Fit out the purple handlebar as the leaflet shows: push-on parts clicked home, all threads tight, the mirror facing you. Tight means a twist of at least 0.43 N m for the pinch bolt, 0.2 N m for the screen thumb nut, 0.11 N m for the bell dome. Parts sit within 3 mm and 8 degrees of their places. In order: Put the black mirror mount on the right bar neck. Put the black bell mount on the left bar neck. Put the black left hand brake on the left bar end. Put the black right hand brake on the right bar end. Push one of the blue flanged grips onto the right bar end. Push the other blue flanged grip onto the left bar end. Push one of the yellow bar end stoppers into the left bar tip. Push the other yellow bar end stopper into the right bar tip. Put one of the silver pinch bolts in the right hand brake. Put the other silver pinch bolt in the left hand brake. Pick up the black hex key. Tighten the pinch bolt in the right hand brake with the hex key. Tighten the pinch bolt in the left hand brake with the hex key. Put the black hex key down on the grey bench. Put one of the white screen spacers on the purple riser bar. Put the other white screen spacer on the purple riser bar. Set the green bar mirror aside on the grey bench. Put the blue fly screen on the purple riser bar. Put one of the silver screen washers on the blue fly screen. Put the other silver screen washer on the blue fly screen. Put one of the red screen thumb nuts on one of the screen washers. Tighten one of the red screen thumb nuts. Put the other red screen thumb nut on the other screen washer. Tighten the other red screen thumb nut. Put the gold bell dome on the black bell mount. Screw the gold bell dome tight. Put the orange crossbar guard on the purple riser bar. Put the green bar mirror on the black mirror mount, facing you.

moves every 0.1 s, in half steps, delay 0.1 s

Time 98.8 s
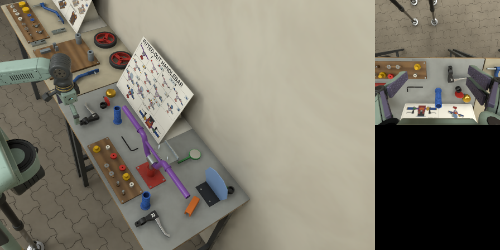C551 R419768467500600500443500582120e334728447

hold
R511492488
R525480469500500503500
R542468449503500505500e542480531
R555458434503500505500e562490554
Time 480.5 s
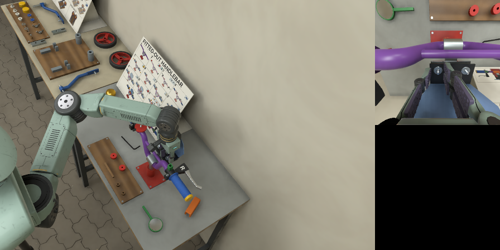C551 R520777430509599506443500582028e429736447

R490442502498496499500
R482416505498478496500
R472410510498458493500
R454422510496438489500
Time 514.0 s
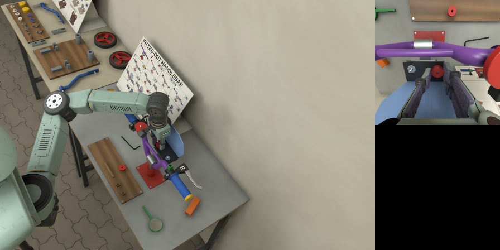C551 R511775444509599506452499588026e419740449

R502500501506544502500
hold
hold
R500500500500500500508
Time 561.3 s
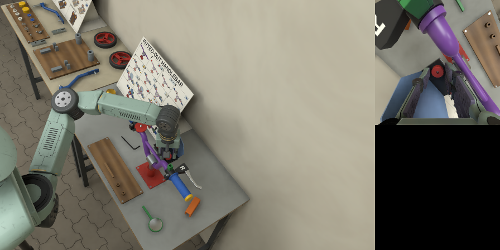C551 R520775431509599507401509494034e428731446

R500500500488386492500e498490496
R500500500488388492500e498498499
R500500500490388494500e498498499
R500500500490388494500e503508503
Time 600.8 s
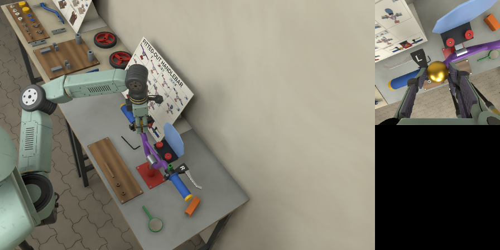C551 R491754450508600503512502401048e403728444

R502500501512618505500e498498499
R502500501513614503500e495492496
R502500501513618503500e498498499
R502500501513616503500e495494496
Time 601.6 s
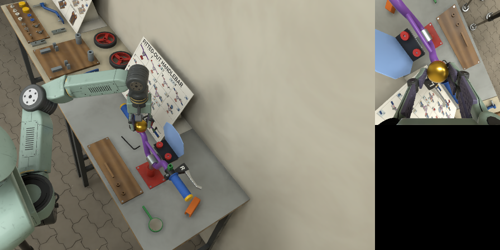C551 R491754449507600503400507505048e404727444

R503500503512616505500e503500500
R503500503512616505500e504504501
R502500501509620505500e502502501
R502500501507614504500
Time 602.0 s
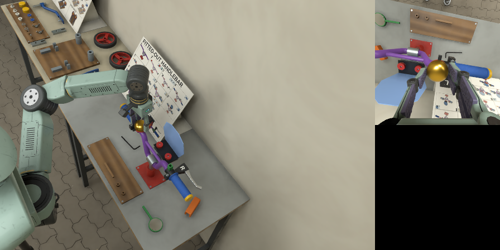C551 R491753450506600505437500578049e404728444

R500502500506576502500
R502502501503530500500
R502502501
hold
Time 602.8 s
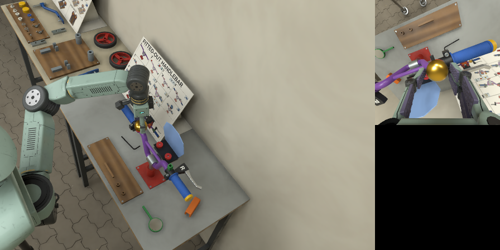C551 R491754450506600505476497597058e405730445

R498496499
R498484499
R497472500
R497466497
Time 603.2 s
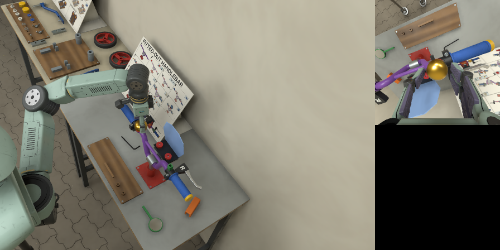C551 R491751450507600505476497597058e405729445

R497468497e502478491
R498480499
hold
hold
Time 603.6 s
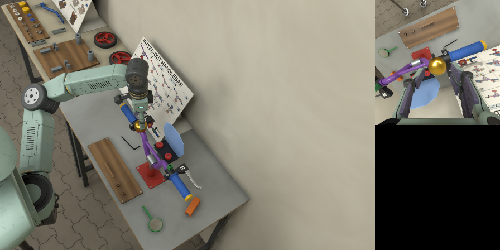C551 R490746449507600505476497597058e406726443

hold
R518482497493482496488
R537464495487460494500
R549454493483444493500
R555450489478434494500
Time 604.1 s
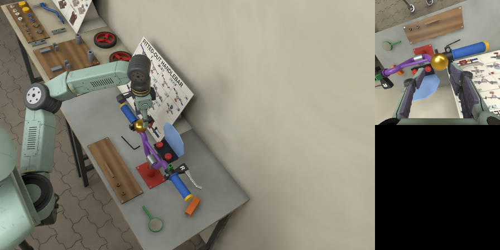C551 R494742449508600501463502593054e409723443

R555450489476428494500
R554454487473426497500
R557466481473424500500e544470480
R558482474473426503500e537476482
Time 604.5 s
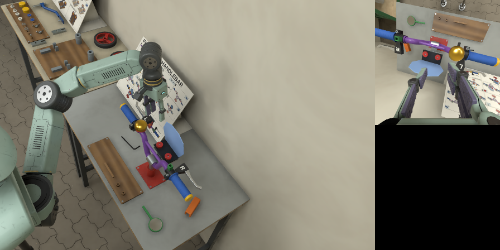C551 R506732447514598489423518561046e420716440

R552506468473424506500e528498495
R542528468472426510500e519522512
R529544470472426513500e504524514
R518548473474430514500e492524515
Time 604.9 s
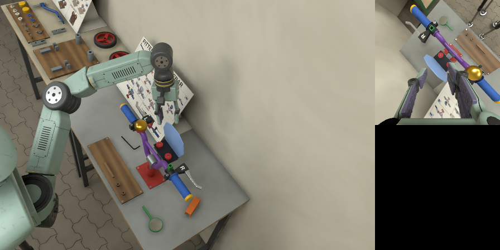C551 R516732440518596478402520507046e427715438

R506532484484456510500e492520512
hold
R500500500
R500498500500500500500
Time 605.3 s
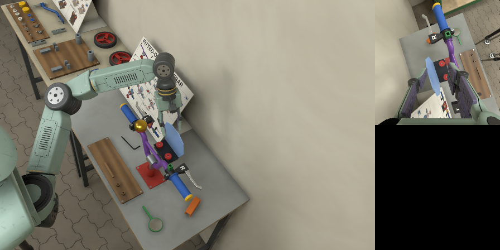C551 R519739437519594473405511473046e426719440

hold
R500500500
B501497500
B504491500
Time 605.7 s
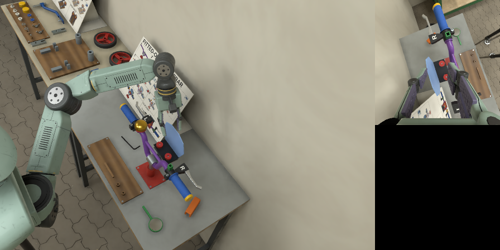C551 R519739437519594473405511472046e426719440

B507483500
B510477500
B513472500
B515467500
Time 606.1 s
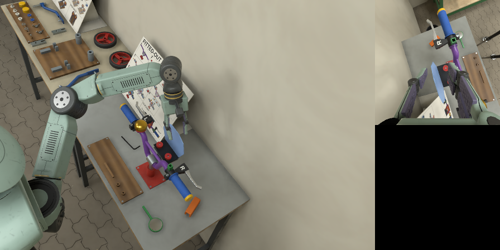C551 R526739432519594473405512473046e432719437

B516463500
B517460500
B517459500
B517459501
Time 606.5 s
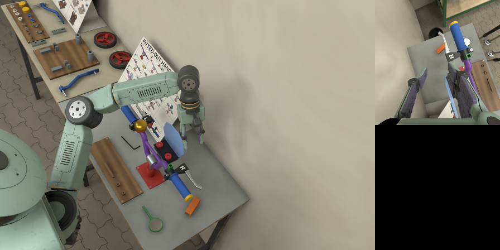C551 R541739423519594473405512473046e446719428

B517460500
B517462500
B515466500
B513470500
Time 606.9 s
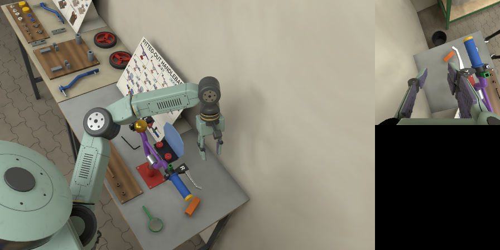C551 R556739413519594473405511473046e462719418

B511475500
B508482500
B505488500
hold
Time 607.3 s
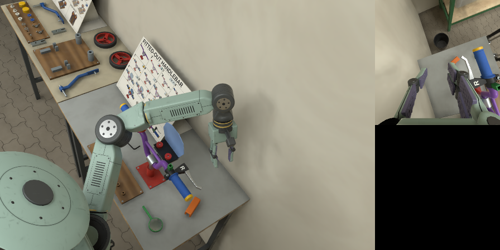C551 R566739407519594473405511472046e472719412

hold
hold
hold
hold
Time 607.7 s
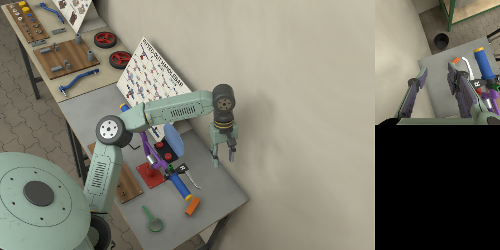C551 R566739407519594473405511472046e473719411

hold
hold
R499528492489466512500e495510506
R498556485479432524500e490526515
R493570483475418531500
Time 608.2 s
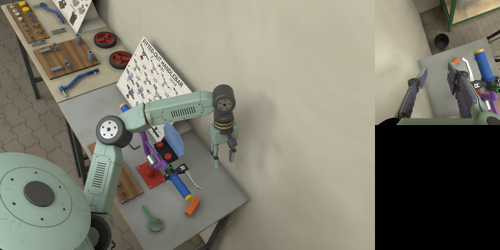C551 R566739407519594473405511470046e472719411

R491566486478420534500e487522512
R486564488480420538500e491520511
R485566490483420541500e492514506
R481568491489420543500e493518508
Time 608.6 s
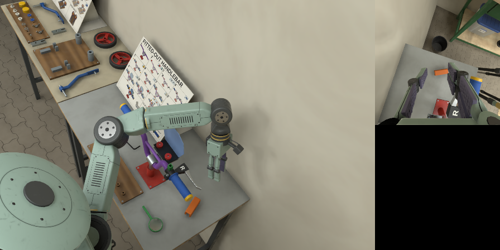C551 R564756403514593466446478419046e469724414

R480568493492420546500e499510504
R478568494494422546500e502510504
R477570493499422547500e503508503
R477572493503422548500e506508502
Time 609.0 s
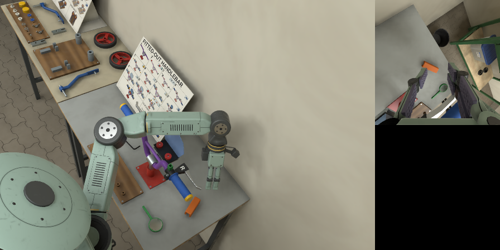C551 R560770402503594465509465407046e469727415

R477576493505420549500e510512504
R477576493509424548500e511508502
R476576494511432545500e510520506
R478566491511448533500e506524508
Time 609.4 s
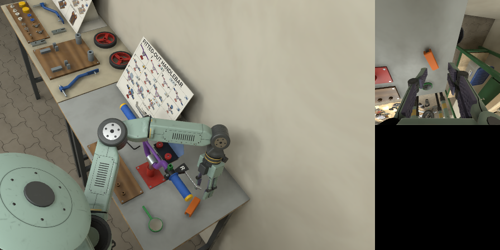C551 R555784400491593465562478425046e471729416

R485552490507468519500
R491532492505482510500
R495516496503490505500
R498506499
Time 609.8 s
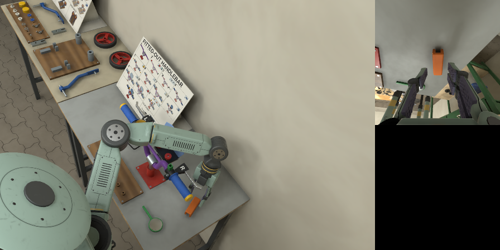C551 R551798398483593467587499451046e472733417

R500502500
hold
hold
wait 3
R498512496500502500500
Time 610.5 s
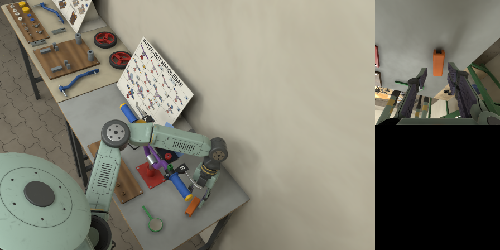C551 R551799398482593467588500452046e472733417

R498526490499504502500
R496532489499504502500
R496530489500504500500
R497522492
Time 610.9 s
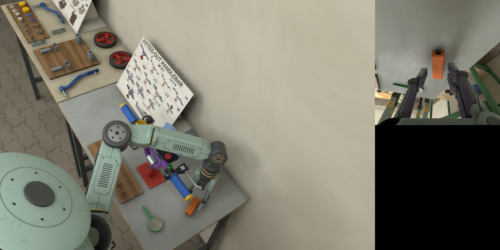C551 R550803397481593467587501450046e473735417

R498516493
hold
hold
R499500502
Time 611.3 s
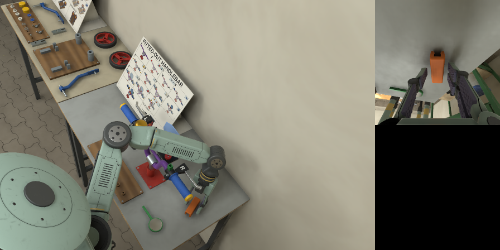C551 R550807395481593468586500449046e473736418

hold
R500500500
hold
R500500500500500500460
R500500500500500500460
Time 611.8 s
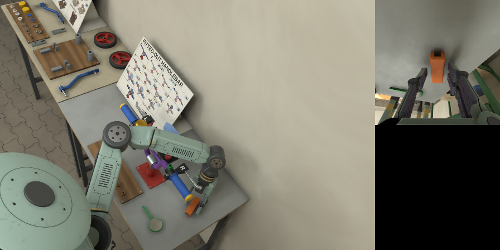C551 R550807395481593468586500449046e472736418

R500500500500500500460
R500500500500500500460
R500500500500500500465
hold
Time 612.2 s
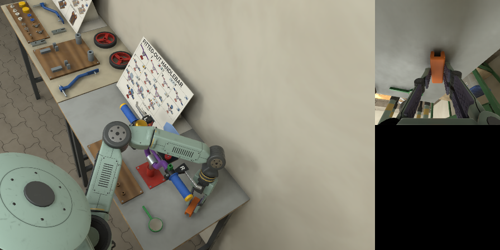C551 R550807395481593468586500449028e472736418

hold
hold
hold
hold
R503470503
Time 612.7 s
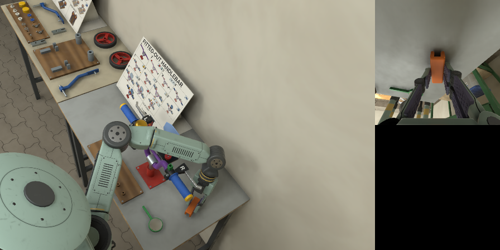C551 R550807395481593468586500449027e472736418

R506438508
R516412522
R526402537500500500500
R536396547502492494500
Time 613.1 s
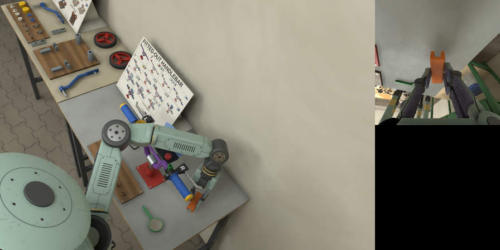C551 R551796397481593468586500450027e473731416

R539394550506484487500
R536394550509474481500e492476491
R530400548510468477500e480488498
R514400547508462475500e463496502
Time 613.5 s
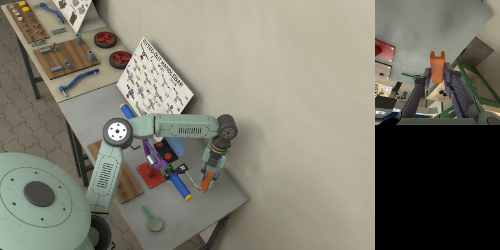C551 R559773408493595470591494459027e475724413

R494396546506460476500e449486498
R460408537502458480500e422492498
R431422527496456483500e402502499
R405444515491454489500e383504490
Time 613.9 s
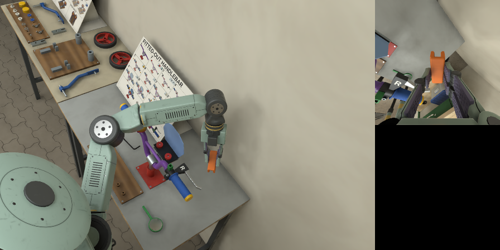C551 R558752417517596476597480486027e464722413

R388464506487454497500
R380480501485456505500
R377492504479456511500e399512472
R380508512477460517500e418518475
